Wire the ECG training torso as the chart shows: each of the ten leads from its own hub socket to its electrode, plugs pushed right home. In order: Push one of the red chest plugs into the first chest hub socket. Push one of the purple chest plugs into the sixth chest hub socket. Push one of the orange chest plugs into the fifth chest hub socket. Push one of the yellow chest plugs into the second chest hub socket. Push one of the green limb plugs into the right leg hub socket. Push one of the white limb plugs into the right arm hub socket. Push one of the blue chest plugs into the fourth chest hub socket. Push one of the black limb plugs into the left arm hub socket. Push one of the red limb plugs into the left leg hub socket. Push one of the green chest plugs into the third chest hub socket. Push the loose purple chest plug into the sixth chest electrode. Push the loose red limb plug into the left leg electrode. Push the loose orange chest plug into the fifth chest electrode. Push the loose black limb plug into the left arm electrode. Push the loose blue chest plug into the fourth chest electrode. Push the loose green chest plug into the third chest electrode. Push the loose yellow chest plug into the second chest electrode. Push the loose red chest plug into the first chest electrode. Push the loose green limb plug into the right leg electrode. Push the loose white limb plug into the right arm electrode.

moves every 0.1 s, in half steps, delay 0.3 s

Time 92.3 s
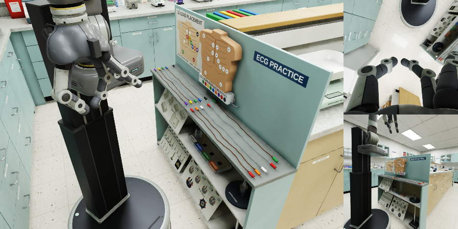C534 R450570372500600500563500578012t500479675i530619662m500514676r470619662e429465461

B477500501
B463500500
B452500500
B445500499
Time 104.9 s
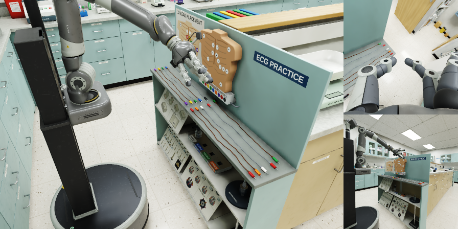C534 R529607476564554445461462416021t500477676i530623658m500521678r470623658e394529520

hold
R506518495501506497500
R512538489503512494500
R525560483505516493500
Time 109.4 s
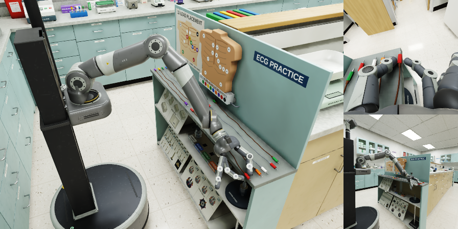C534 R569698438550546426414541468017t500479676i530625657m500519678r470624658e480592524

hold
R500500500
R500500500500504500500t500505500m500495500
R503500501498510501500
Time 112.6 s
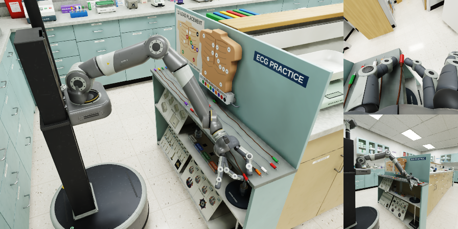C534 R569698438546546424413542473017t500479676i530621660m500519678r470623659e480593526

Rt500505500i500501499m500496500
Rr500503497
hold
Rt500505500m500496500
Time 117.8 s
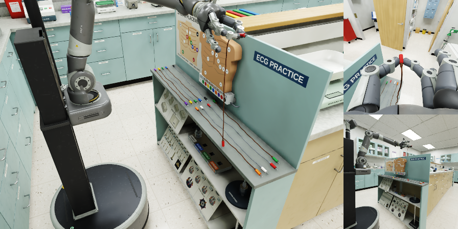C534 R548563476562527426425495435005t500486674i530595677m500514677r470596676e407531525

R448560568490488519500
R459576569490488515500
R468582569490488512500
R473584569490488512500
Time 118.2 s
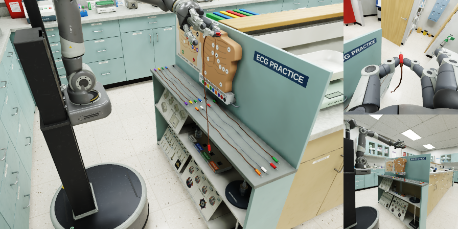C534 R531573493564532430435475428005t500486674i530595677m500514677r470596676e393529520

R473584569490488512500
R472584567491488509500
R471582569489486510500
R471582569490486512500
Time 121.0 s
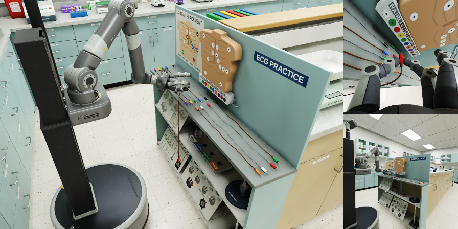C534 R516677590597521489514414451005t500486674i530595677m500514677r470596676e436566581

R551498520
R534498514500498500500
hold
hold
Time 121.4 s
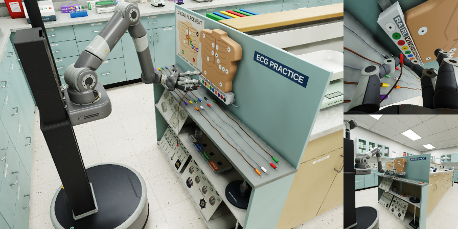C534 R530679596597521491514413452005t500486674i530595677m500514677r470596676e441570581

hold
hold
hold
hold
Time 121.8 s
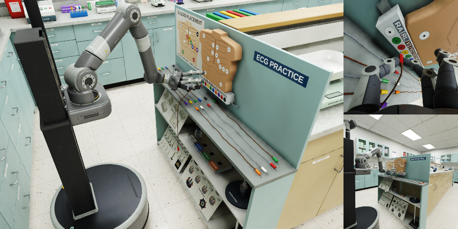C534 R531678597597521492514413452005t500486674i530595677m500514677r470596676e442570581

Ri500509496r500508495
Ri500517491r500517490
Ri500517490r500516490
Ri500516489r500516489
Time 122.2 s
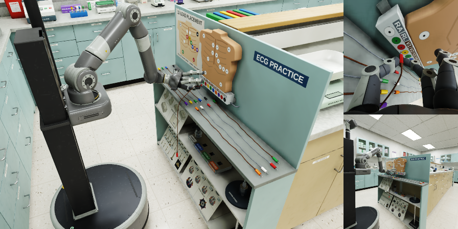C534 R531678597597521492514413452005t500486674i530597676m500514677r470598675e442570581

Ri500513490r500515488
Ri500513489
Rr500507494
Rr500504497
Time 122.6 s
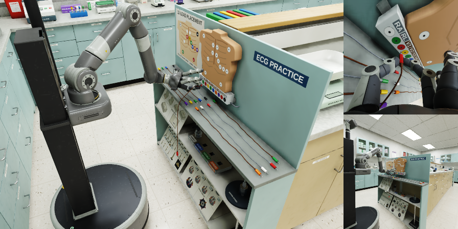C534 R531678597597521492514413452005t500486674i530618663m500514677r470619662e442570581

hold
hold
hold
hold
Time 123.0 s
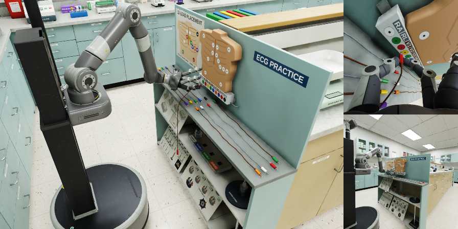C534 R531678597597521492514413452005t500486674i530626656m500514677r470627655e442570581

hold
hold
hold
hold
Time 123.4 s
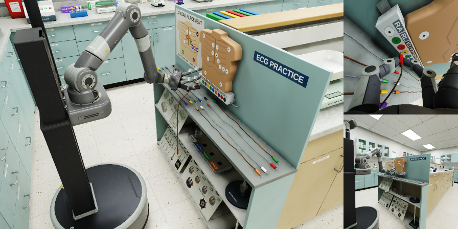C534 R531678597597521492514413452005t500486674i530626655m500514677r470627655e442570581

hold
hold
hold
hold
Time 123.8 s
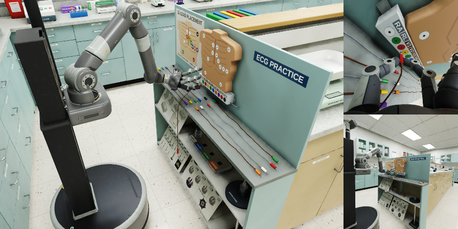C534 R531678597597521492514413452005t500486674i530626655m500514677r470627655e442570581

hold
R503498501
R506498503
R509498504
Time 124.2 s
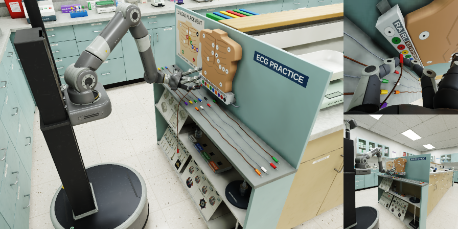C534 R531678597597521492514413452005t500486674i530626655m500514677r470627655e442570581

R509498504499500503500
R509496504
R510498506
R510500506e511504494
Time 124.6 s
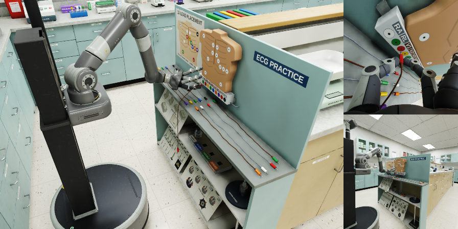C534 R533678598597522492515413452005t500486674i530626655m500514677r470627655e442570580

R511500503
R510498502
hold
hold
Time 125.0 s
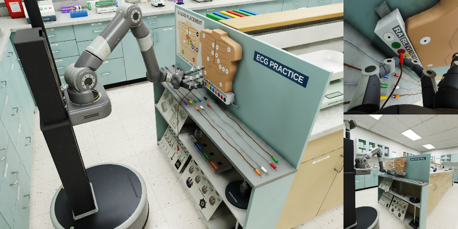C534 R535678599597522492515413452005t500486674i530626655m500514677r470627655e444570579

hold
hold
hold
R505500502
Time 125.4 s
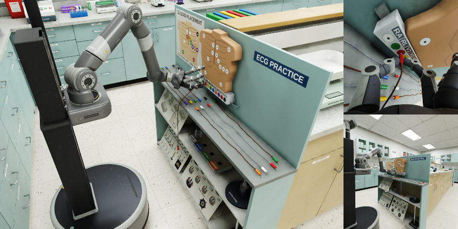C534 R535678599597522492515413452005t500486674i530626655m500514677r470627655e444570579

R510500502
R514502504
R514502504
R514500506
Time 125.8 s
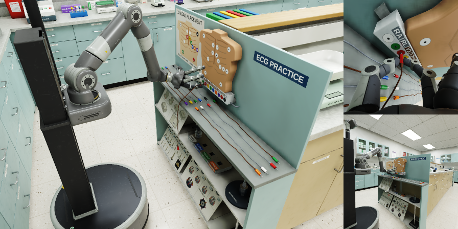C534 R536677599597522492515413452005t500486674i530626655m500514677r470627655e444570579

R517500507
R520500508
hold
R512500505500498500500
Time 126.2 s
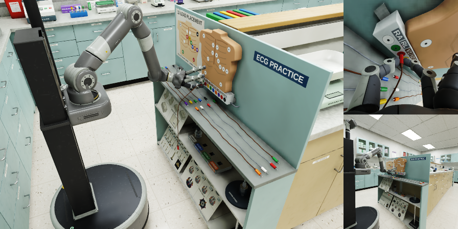C534 R537678600597522491515413452005t500486674i530626655m500515677r470627655e444571579

hold
hold
R509500504t500516492m500472486
R506500503t500504499m500493498
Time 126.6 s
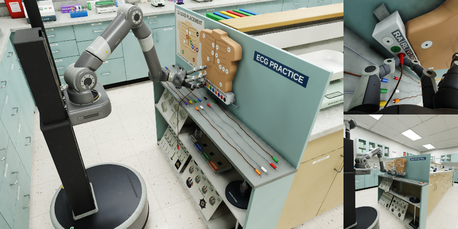C534 R538678600597522492516413452005t500486674i530626655m500515677r470627655e445571579

R504500503t500499500m500501500
R498498501t500498500m500502500
R482494500t500497500m500502500
R461488495500498500500t500497500m500502500
R439468487503490501500
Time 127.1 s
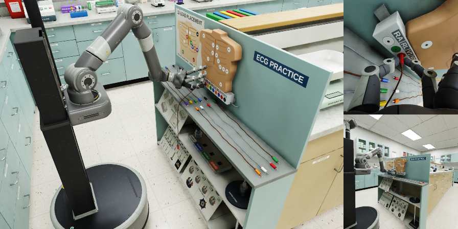C534 R538678600597522492516413452010t500484675i530626655m500517678r470627655e444571579

R429450481504482503500t500496500i500499501r500499501
R431446489506472503500t500496500m500501500
R439454505509466504500t500496501m500501500r500499501
R447470523511466503500m500501500r500499501
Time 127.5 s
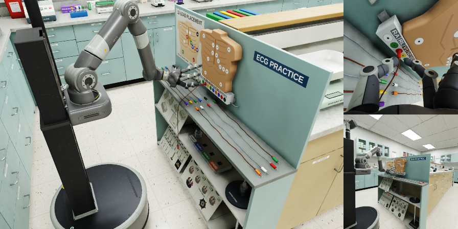C534 R524669598597523503522415453015t500481675i530626656m500519678r470626656e438561575

R452484539514466504500
R457494552514464504500
R461498554514464504500m500501500
R464502555514464506500
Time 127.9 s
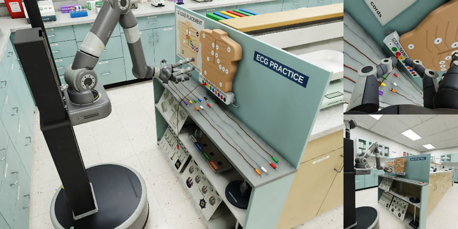C534 R513664603593525527535419453019t500478675i530625656m500520678r470625657e432551566

R463502558514464506500
R463502558514464504500
R464504560514464504500
R464504560514464506500
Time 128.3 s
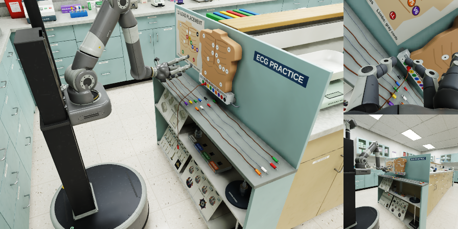C534 R504664616582524552550425456020t500478676i530625656m500521678r470625657e434551563

R462504561514462506500
R461510563511462508500
R459516569507462510500
R458522570501462511500
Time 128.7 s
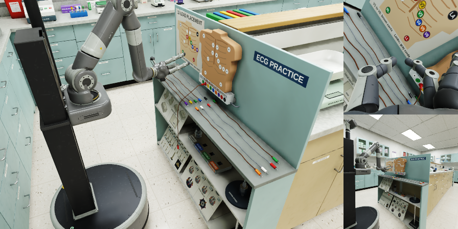C534 R495664630564520574563432464020t500478676i530625656m500521678r470625657e439554562

R456528571497464511500
R457534572490464512500
R457538572487464514500
R459538572486466512500t500499500e497518529
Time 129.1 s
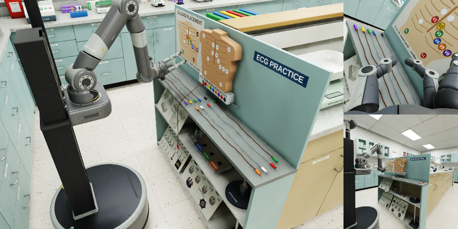C534 R485669646540522589576438482020t500478676i530625656m500521678r470625657e443558565

R459538572486466512500e497522533
R457538572486466512500e502526530
R458538570484466513500e505530531
R459538569484468513500e506534533
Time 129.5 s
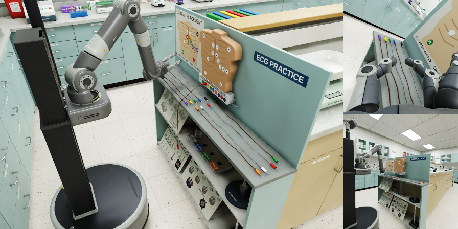C534 R475677662513534593583444508021t500477676i530625656m500521678r470625657e443562571

R461534568488470511500e507540535
R472528553490476507500
R480520535492484506500
R489510517496492505500
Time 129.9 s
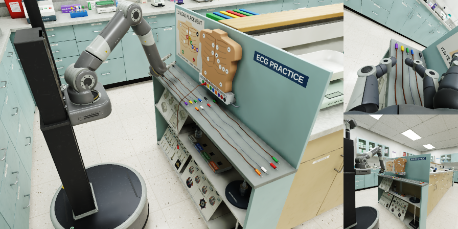C534 R465686678487543589582454534021t500477676i530625656m500521678r470625657e444570578

hold
hold
hold
hold
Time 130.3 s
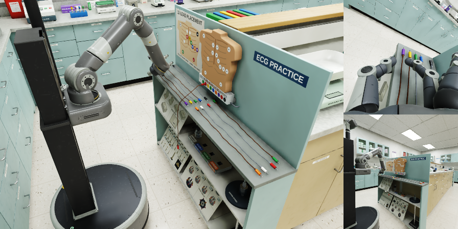C534 R462689683478546586581458542021t500477676i530625656m500521678r470625657e445574581

R497504515t500491500m500509500
R493512531t500490500m500511500
R488520547t500491500
R486524555
R488526547
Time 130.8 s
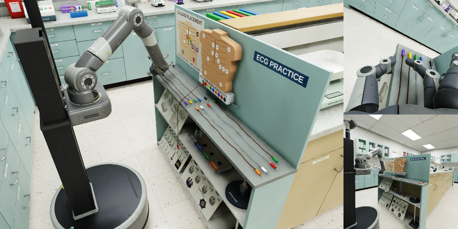C534 R461690686478546586581458542033t500471676i530625656m500527678r470625657e445576583

R493526533501502497500
R498526517
R497524504
R490514494500500500500
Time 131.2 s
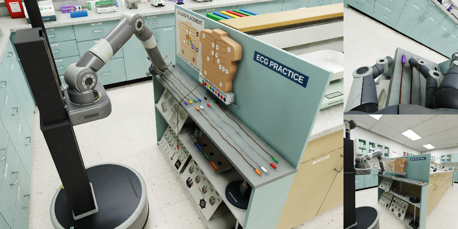C534 R459696696479546586580458542042t500466676i530625656m500532678r470625657e444583588

R481504490e491494505
R478498489
R479500491
Rm500499500
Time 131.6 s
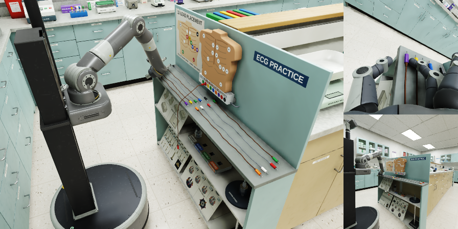C534 R457699696479545587580458542043t500466676i530625656m500532678r470625657e444584590

hold
R505496502
R509494504
R509496504
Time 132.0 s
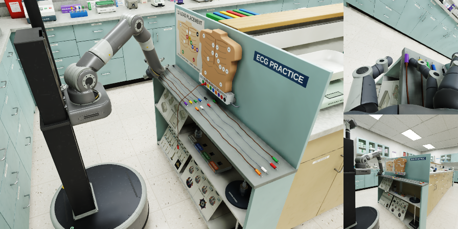C534 R454699694479546587580457542042t500466676i530625656m500532678r470625657e443583590

hold
hold
hold
hold
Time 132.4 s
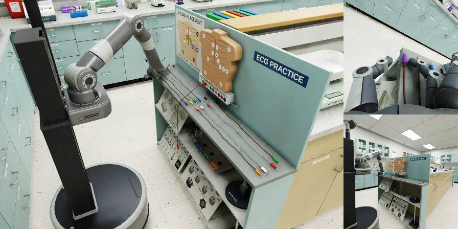C534 R455699695479546586580458542042t500466676i530625656m500531678r470625657e444583590

R503496501t500508500m500492500
R504494503t500503500i500499501m500496500
R505494504501502502500t500512497i500495505m500483495r500497503
R505494504t500505500i500500501m500496500r500499500
Rm500498501
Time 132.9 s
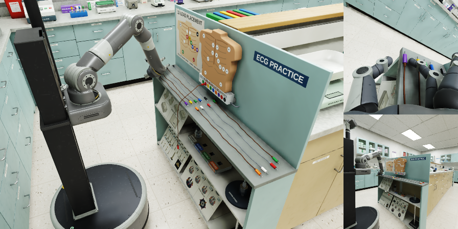C534 R456698695479546587580458542035t500469676i530625656m500528678r470625657e444583589

Rt500502501m500501502r500502498
Rt500507498i500499500m500489497r500500501
Rt500517494i500496503m500473489r500496504
R496500497t500503499i500501499m500496499r500499501
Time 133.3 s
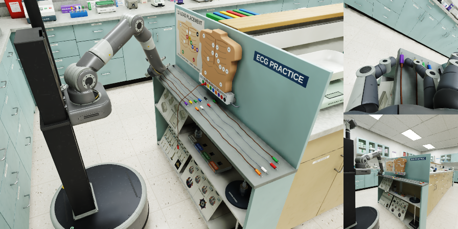C534 R456697696480545587581458541023t500475675i530624658m500522677r470623658e444583589

R493500495t500496502i500503497m500509504r500502498
R494500497t500495503i500503497m500511504
Ri500505496
Rt500498501i500505496m500502501
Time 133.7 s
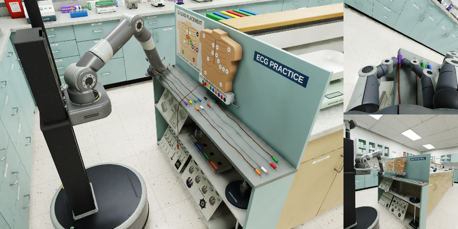C534 R456697696480545587581458541012t500480674i530619662m500515676r470623658e444583589

Rm500499500
Rt500501499i500505496
Rt500505499m500495499
Rt500506500m500494500
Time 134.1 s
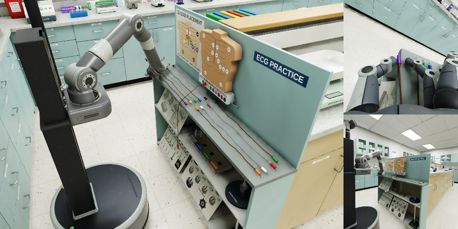C534 R455697695480545587581458541022t500477676i530621661m500522679r470625657e443583589

Rt500505500m500494500
Rt500498500m500495500
Rm500494500
Rt500505498m500492497r500499501
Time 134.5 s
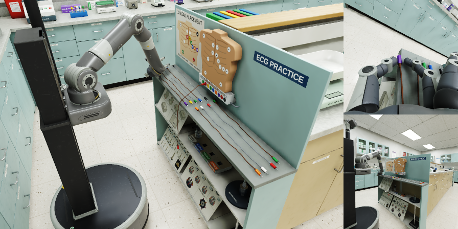C534 R455697695480545587581458541013t500481676i530623659m500517678r470625657e443583589

Rt500518494i500499501m500478489r500494505
Rt500528488i500495504m500466479r500493506
Rt500529486i500492507m500461475r500492506
Rt500528486i500491507r500492506
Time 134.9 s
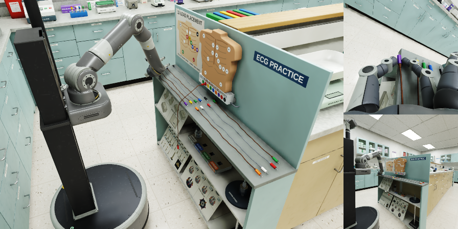C534 R455697695480545587581458541008t500480676i530623659m500511678r470624657e443583589

Ri500492506r500492506
Ri500492505r500492505
Ri500494504m500460475r500492505
Ri500494504r500492505
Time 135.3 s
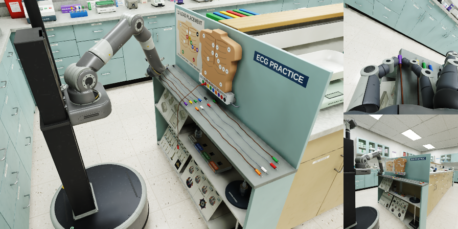C534 R455697696480545587581458541005t500483675i530614666m500511677r470615665e444583589

Ri500494504r500492505
Ri500496502r500492505
Ri500499500r500493504
Ri500499500
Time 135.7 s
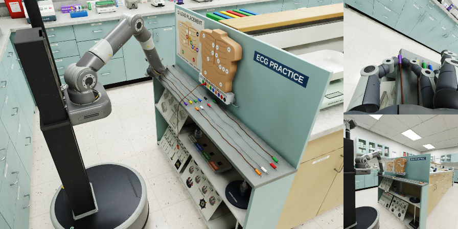C534 R455697696480545587581458541005t500483675i530606671m500511677r470605671e444583589

Ri500497501
Ri500496502
Ri500495502r500499500
R502496499
